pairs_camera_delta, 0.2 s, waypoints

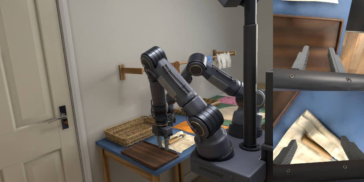R 195 264 1465, 1 96 29, 5 -29 96, 92. L 147 303 1278, 10 98 20, 63 10 -77, 40. Base. Camera 631, -9 -98 -20

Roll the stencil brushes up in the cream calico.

R: position x=+4 y=-3 z=+10 rotation rx=-0.6 ry=+8.4 rz=+1.7 | L: position x=+0 y=+0 z=+0 | base forward=+0 left=+0 turn_left=+0.0
